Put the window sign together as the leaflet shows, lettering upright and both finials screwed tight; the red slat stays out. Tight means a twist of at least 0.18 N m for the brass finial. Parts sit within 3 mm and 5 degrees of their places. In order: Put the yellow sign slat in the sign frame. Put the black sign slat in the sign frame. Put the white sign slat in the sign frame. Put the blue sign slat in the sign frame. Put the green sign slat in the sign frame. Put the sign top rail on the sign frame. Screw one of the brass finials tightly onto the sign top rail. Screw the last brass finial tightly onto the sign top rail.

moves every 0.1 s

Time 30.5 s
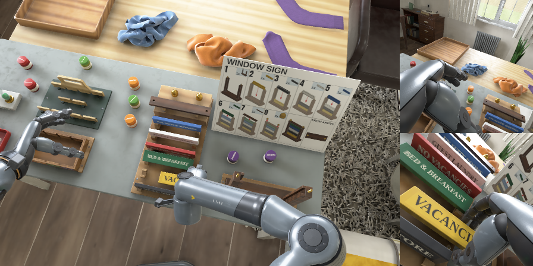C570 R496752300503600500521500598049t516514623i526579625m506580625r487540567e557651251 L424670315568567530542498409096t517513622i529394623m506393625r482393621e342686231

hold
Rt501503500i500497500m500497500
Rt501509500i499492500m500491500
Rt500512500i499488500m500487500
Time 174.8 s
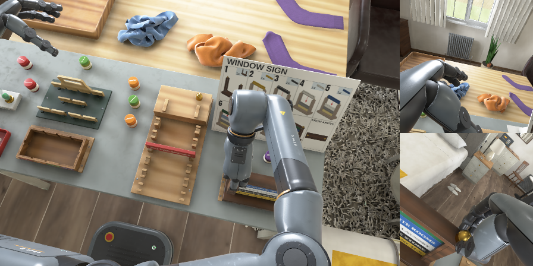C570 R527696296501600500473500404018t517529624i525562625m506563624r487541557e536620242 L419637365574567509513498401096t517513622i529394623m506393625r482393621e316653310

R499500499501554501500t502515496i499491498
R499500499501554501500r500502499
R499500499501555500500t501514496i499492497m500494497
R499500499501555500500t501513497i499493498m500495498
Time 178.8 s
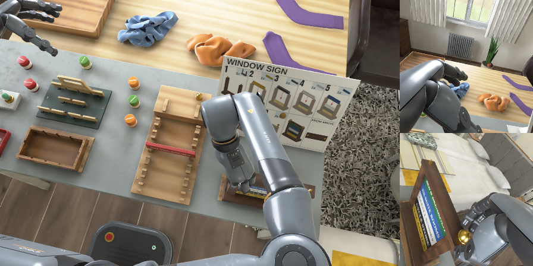C570 R527696296500600500553500415035t517521624i526573624m506572624r487540567e535618241 L418637365574567509513498401096t517513622i529394623m506393625r482393621e316653310

R499499500500446500500
R499499500500446500500
R499500500500446499500
R499500499499446499500
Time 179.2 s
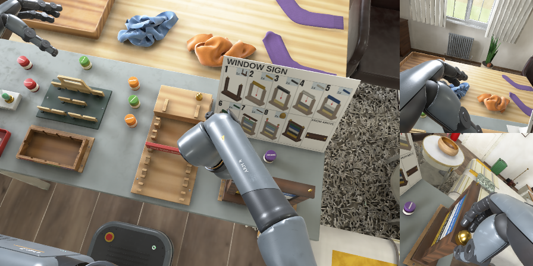C570 R527696296501600500595500470035t517521624i526573624m506572624r487540567e535614229 L419637365574567508513498401096t517513622i529394623m506393625r482393621e316653310

R499499499499446500500
R499499499500446500500
R499500498500446501500
R499500498500449501500e479492449
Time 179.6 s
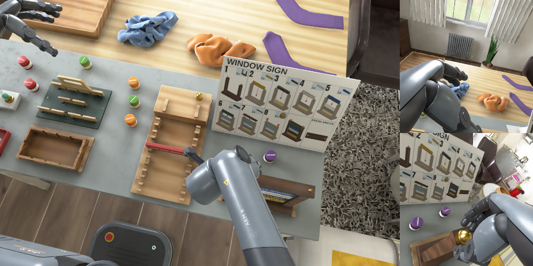C570 R526696296501600499582500557035t517521624i526573624m506572624r487540567e530609208 L419637365574567508513498401096t517513622i529394623m506393625r482393621e316653310

R500499499501468500500
hold
hold
hold
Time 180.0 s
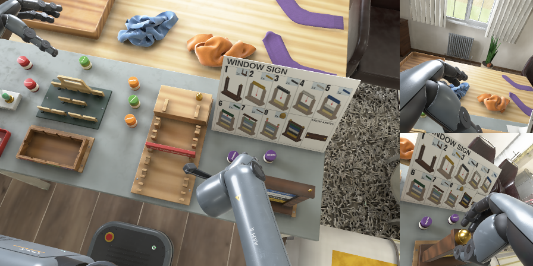C570 R526696296501600500570499571035t517521624i526573624m506572624r487540567e526608200 L419637365574567508513498401096t517513622i529394623m506393625r482393621e316653310

hold
hold
R501499499t500507500i500495500m500495500
R501499500500502500500t500512500i499490500m500489500
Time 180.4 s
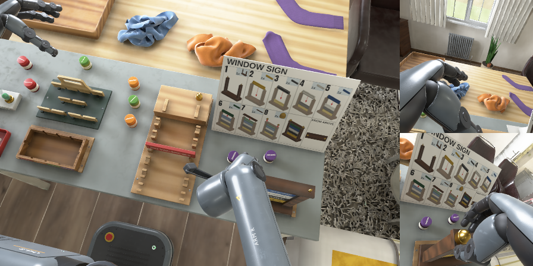C570 R527696296501600501571499570030t517524624i526570625m506570624r487540567e526608200 L419637365574567509513498401096t517513622i529394623m506393625r482393621e316653310

R501500501500503500500t500513500i499489500m500488500
R500500501500503500500t500501499i500497500m500498500
R500500500500503500500t501509497i500498499m500499499r500500499
R500500500500504500500t503522492i499493497m500493496r500500497
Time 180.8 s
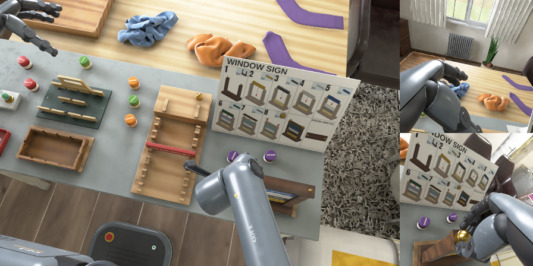C570 R527696296501600500574499567019t516529623i525565624m506564624r487540566e526608201 L419637365574567509513498401096t517513622i529394623m506393625r482393621e316653310

R500500500500508500500t504533486i499486495m500487493
R501500500500513500500t504530487m500487494r500500497
R501500500500521500500t504530488i499484495m500486494r500500497
R501501501500530500500t505529488r500500497
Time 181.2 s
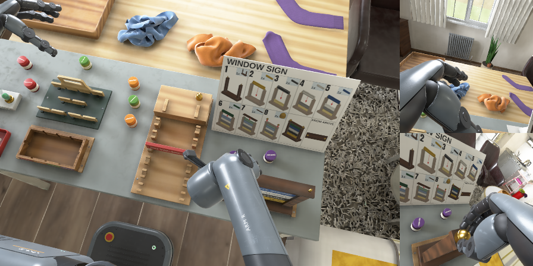C570 R526695296501600501588499547015t516532623i525564624m506563624r487540562e529609205 L418637365574567509514498401096t517513622i529394623m506393625r482393621e316653310

R502501501500541500500r500500497
R502501501500548500500r500500497
R502501501500551500500
R502501500500552500500r500501497
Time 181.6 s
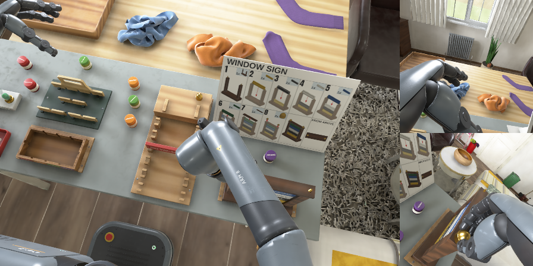C570 R527695296501600501598499478015t516532623i525563624m506563624r487540559e534613224 L418637365574567509514498401096t517513622i529394623m506393625r482393621e316653310

R502501499500552500500e503509540
R502501499500550500500
R502501499500544500500r500501499
R501501498500536501500
